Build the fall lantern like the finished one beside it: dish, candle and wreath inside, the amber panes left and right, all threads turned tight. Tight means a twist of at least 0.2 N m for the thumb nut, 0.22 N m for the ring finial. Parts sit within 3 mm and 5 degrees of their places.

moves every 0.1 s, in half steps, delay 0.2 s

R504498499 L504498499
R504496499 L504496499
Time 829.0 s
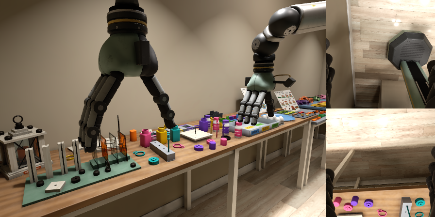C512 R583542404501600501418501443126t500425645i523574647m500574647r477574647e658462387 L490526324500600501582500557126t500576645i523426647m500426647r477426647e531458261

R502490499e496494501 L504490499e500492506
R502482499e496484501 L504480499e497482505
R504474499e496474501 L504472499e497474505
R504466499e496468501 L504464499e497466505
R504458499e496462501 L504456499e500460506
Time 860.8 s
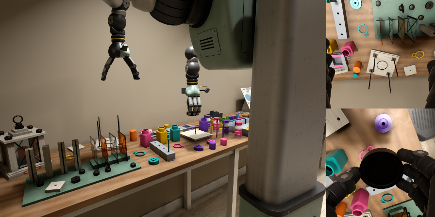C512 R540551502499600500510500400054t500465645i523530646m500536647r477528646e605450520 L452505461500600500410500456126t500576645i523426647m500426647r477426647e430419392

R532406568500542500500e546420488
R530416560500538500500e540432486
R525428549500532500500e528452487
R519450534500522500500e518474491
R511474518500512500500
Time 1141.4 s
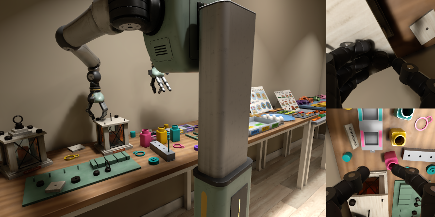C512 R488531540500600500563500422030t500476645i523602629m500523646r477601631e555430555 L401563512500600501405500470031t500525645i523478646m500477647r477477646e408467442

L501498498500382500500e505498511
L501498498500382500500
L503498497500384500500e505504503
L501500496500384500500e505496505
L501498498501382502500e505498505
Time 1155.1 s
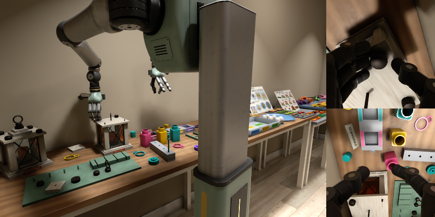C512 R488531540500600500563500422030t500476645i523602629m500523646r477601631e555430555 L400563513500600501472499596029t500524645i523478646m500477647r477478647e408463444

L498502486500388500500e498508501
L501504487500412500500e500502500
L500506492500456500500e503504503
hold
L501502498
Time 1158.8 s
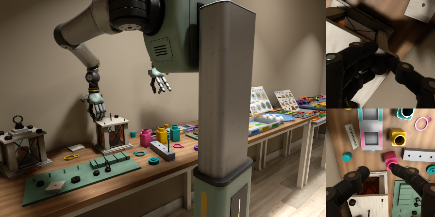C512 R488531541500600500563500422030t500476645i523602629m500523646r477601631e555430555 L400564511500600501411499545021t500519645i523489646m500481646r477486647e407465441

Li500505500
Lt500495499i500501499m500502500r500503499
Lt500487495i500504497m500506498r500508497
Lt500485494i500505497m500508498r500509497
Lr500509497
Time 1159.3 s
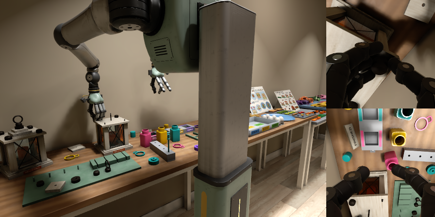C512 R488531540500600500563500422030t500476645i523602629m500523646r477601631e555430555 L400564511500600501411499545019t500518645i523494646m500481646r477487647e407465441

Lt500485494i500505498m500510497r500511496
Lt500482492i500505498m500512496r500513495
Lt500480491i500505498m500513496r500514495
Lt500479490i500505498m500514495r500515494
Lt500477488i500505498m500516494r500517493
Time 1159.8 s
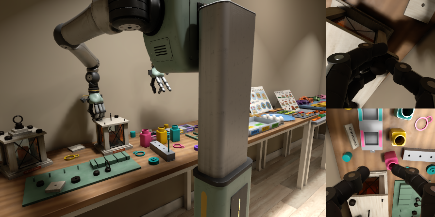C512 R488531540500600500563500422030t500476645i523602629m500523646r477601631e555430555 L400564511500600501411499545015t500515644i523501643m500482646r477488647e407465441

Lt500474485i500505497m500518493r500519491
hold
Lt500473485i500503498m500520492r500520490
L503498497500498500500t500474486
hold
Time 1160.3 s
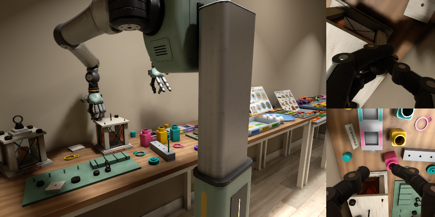C512 R488531540500600500563500422030t500476645i523602629m500523646r477601631e555430555 L400563511499600501411499545013t500513643i523508639m500482646r477488647e407465441

hold
L501500498500516500500
L501502498500530500500
L501502498500536500500
L501502498500536500500t500477488m500521492r500522490
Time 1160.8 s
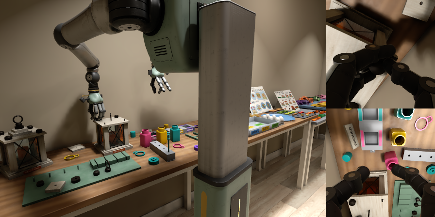C512 R488531540500600500563500422030t500476645i523602629m500523646r477601631e555430555 L399563511499600501416499554012t500512642i523509639m500482646r477488647e407464442

L501502498499538498500
L501502498499538498500
L501502498500538500500
L503502497500536500500
L503502497500524500500
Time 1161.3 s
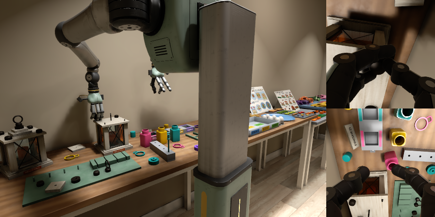C512 R488531541500600500563500422030t500476645i523602629m500523646r477601631e555430555 L399563512499600501438498578012t500512642i523509639m500481647r477488647e407462443

hold
Lt500478488m500522491r500522489
hold
L503502495499504498500
L503502497498518499500
L503502497498530501500
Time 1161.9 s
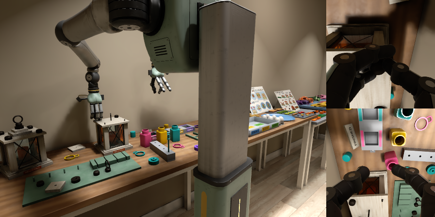C512 R488531540500600500563500422030t500476645i523602629m500523646r477601631e555430555 L399563512499600501446498584012t500511642i523509639m500482647r477488647e407462443

L503502497500522500500
hold
Lt500479489m500522490r500521489
hold
Lt500484492m500517493r500516492
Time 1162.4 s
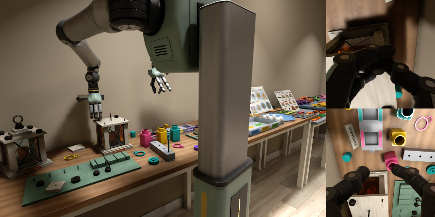C512 R488531540500600500563500422030t500476645i523602629m500523646r477601631e555430555 L399563512499600501457498590012t500511642i523509639m500482647r477488647e408461444

Lt500494498m500506498r500506498
Lt500501500m500499500r500499500
Li500499500
Li500498500r500499500
Lt500501500m500500499r500499500
Lt500502500i500496501m500498500r500497500
Lt500508501i500487504m500494500r500490499
L500502494500502500500t500513502i500479506m500492500r500487499
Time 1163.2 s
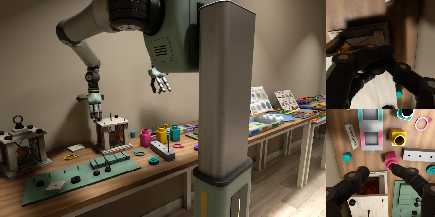C512 R488531541500600500563500422030t500476645i523602629m500523646r477601631e555430555 L399564512499600501458499591018t500515643i523507639m500479646r477486647e408461444

L501500496t500514502i500478506m500495500r500487499
Lt500509501i500481504r500490499
Lt500502501
Lt500498500i500493501r500502500
Li500496501r500505501
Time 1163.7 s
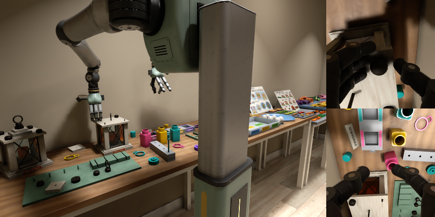C512 R488531540500600500563500422030t500476645i523602629m500523646r477601631e555430555 L399564512499600501459499591037t500528645i523481646m500473646r477472646e408461444

Lt500498500
hold
hold
L501478496t500501500i500497500m500499500r500499500
L503458489m500500501
L512458460500496500500m500501500
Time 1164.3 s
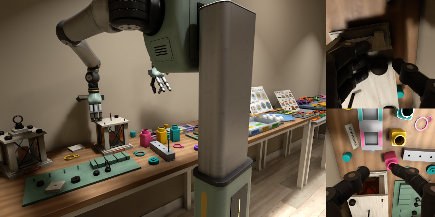C512 R488531540500600500563500422030t500476645i523602629m500523646r477601631e555430555 L399564512499600501459499591035t500525645i523478647m500473646r477476647e408460443

L525474423500492500500t500501500m500502500
L531488399500488500500m500502500e454484417
L533498388499488498500m500502500
L535506388499488498500
L535512390500488500500
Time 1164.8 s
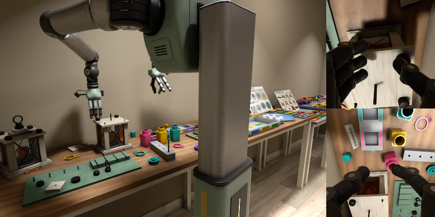C512 R488531540500600500563500422030t500476645i523602629m500523646r477601631e555430555 L404557495499600501453498588035t500526645i523475647m500474647r477475647e397455424

L534522394498488501500
L533534396498490499500
L533546398499490498500
L532552401500488500500e493526432
L531556403500488500500e499528440
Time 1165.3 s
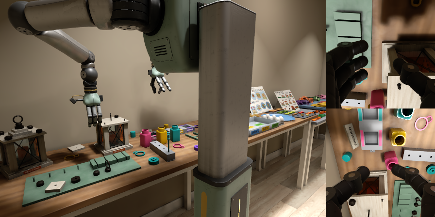C512 R488531540500600500563500422030t500476645i523602629m500523646r477601631e555430555 L413563467499600501444499583034t500526645i523475647m500475647r477475647e391460401

L530556408499488498500
L530556408499488498500
L530558408500488500500
L527558414500488500500
L524554427500490500500
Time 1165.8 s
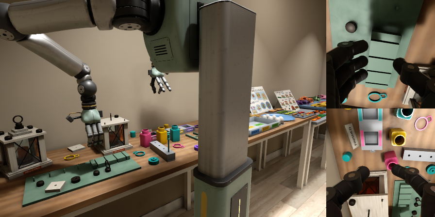C512 R488531540501600500563500422030t500476645i523602629m500523646r477601631e555430555 L420579441500600501435499576034t500526645i523475647m500475647r477475647e392468383

L515548455
L509540477
L502520493e500506508
L502504499
hold
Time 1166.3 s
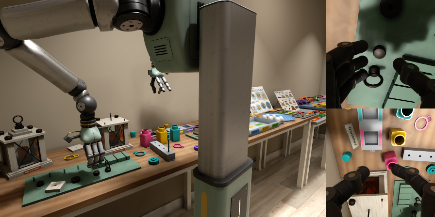C512 R488531540500600500563500422030t500476645i523602629m500523646r477601631e555430555 L424592428500600501430499572034t500526645i523475647m500475647r477475647e394473377

hold
hold
hold
hold
L501498502
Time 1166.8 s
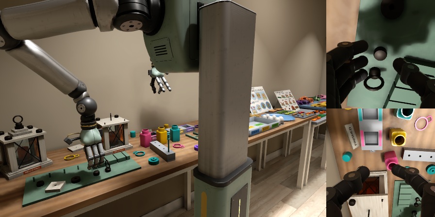C512 R488531540501600500563500422030t500476645i523602629m500523646r477601631e555430555 L424592428500600501430499572034t500526645i523475647m500475647r477475647e394473377

hold
L502498501
hold
hold
L504514499t500497500i500503500m500504500r500504500
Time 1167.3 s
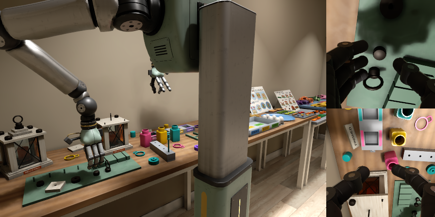C512 R488531540501600500563500422030t500476645i523602629m500523646r477601631e555430555 L424592428500600501430499572034t500526645i523475647m500475647r477475647e394473377

L504530499t500497499i500502499m500502499r500502499
L502536499t500489497i500506499m500506499r500506499
L501536498t500498500i500502500m500501500r500502500
L503532497t500495499i500502500m500503500r500503500e507528502
L503528497t500503502i500499501m500499501r500499501e508528498
L502514499
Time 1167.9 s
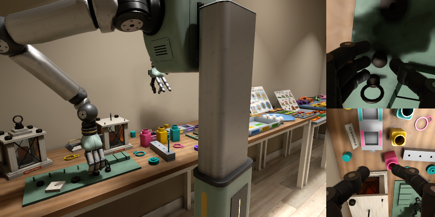C512 R488531540501600500563500422030t500476645i523602629m500523646r477601631e555430555 L425600428500600501431499572024t500520644i523479646m500479646r477479646e395479380

L502504499t500503501m500499500
hold
Li500501500
L502498499t500498500i500502500m500502500r500502500
Lt500495500i500505500m500505500r500506500
Li500505500
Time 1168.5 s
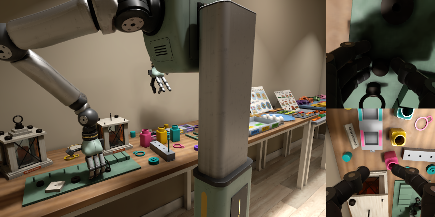C512 R488531540501600500563500422030t500476645i523602629m500523646r477601631e555430555 L425603428500600501430499572026t500523645i523478647m500479646r477479647e395481379

Lt500495500i500505500m500505500r500506500
Lt500495500i500505500m500505500r500505500
Lt500498500i500502500m500501500r500501500
Lt500495498i500502499m500502499r500503499
Lt500490496i500504498m500504498r500506498
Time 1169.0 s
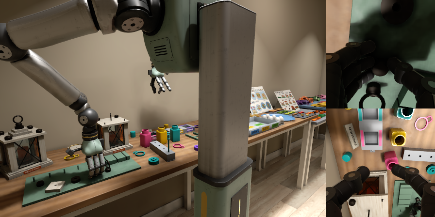C512 R488531540501600500563500422030t500476645i523602629m500523646r477601631e555430555 L425603428500600501430499572016t500518645i523485647m500484647r477485647e395481379

L502494499t500486493i500506497m500507497r500508496
L502474499t500487495
L502450499500498500500i500504498m500508497r500510496
L502426508500494500500i500503500
L500414516500486500500
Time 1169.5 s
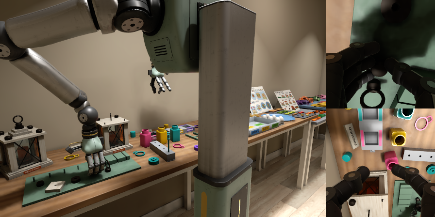C512 R488531540501600500563500422030t500476645i523602629m500523646r477601631e555430555 L425598428500600501430499572011t500514643i523491644m500485646r477485646e395478377

L498424532500454500500m500508498
L498446546498418501500e489482538
L497458559498402501500
L494458566500398500500
L496458563500396500500
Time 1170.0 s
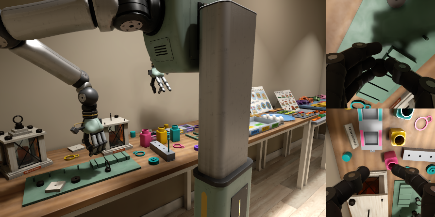C512 R488531540501600500563500422030t500476645i523602629m500523646r477601631e555430555 L424581438499600501404499527011t500514644i523493644m500486646r477486646e393472382

L496456563500396500500
L496458563500398500500e496488557
L496458565500398500500
L496458563500398500500e499476558
L497460559500400500500e500458562
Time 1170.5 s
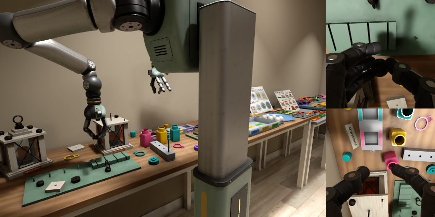C512 R488531540501600500563500422030t500476645i523602629m500523646r477601631e555430555 L422569456500600501422500437011t500514644i523493644m500486646r477486646e392470395

L495462559500402500500e504462563
L495464559500404500500e507468560
L494468566500404500500e509472560
Re496502499 L495474569501408502500e513472567
L494482572501406502500e517478566
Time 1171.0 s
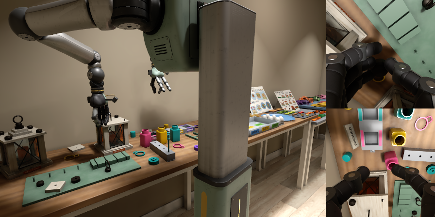C512 R488531540500600500563500422030t500476645i523602629m500523646r477601631e555430555 L420560472500600500502500400011t500514644i523493644m500486646r477486646e393460411

L494490566502410501500e517492556
L496496549502426499500
L500496531502448499500
L500498515500474500500
L499498504
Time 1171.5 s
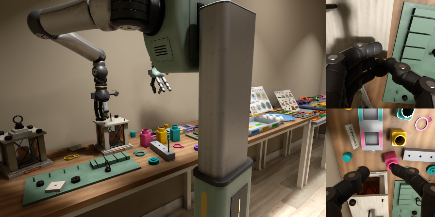C512 R488531541500600500563500422030t500476645i523602629m500523646r477601631e555430555 L419557488500600501567501426011t500514644i523493644m500486646r477486646e397459423

hold
hold
L506508507501486502500
L512518513501474502500
L512518513500478500500
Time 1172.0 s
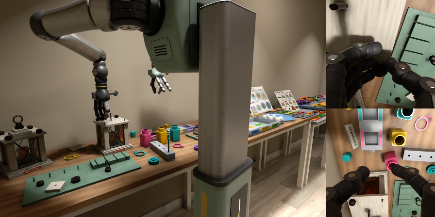C512 R488531540500600500563500422030t500476645i523602629m500523646r477601631e555430555 L419558490499600501573501431011t500514644i523493644m500486646r477486646e397460425

L509514510502484499500
L505512503
L501510498500498500500
L501510496
L501510498
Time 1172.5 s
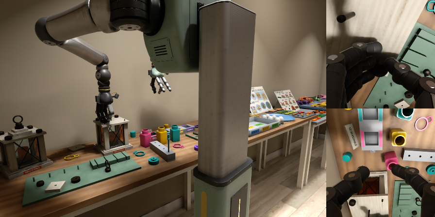C512 R488531540500600500563500422030t500476645i523602629m500523646r477601631e555430555 L421562492499600501581501441010t500514644i523493644m500486646r477486646e399463428

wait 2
Lt500492497m500505498r500508498
Lt500497499m500502499r500503499
Lt500501500m500499500r500499500
Li500499500
Lt500501500i500498500m500499500r500499500
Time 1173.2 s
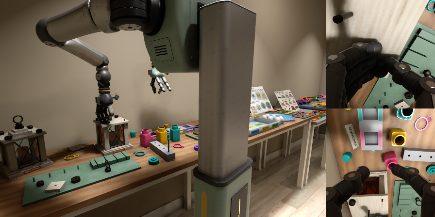C512 R488531540500600500563500422030t500476645i523602629m500523646r477601631e555430555 L421563492499600501581501441011t500515644i523493644m500486646r477485647e399464428

Lt500501500m500499500r500499500
Lt500503500i500496500m500497500r500497500
Lt500508500i500490501m500493500r500493499
Lt500513501i500485502m500490501r500490500
Lt500511501i500487502r500493500
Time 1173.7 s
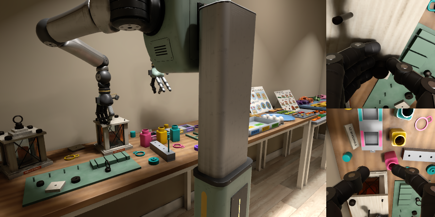C512 R488531540500600500563500422030t500476645i523602629m500523646r477601631e555430555 L421564492499600501581501441018t500518644i523488644m500483646r477481647e399464428

Lt500506500i500491501
Lt500502500i500495501m500497500
hold
L498498492
L493496489
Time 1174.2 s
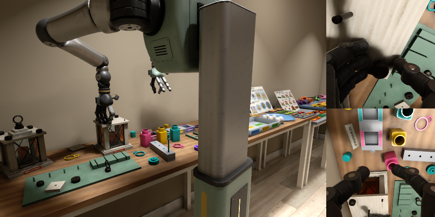C512 R488531540500600500563500422030t500476645i523602629m500523646r477601631e555430555 L421564492499600501581501441036t500528645i523475647m500474647r477475647e399464428

L493494487
L495494489
L498496492
hold
hold
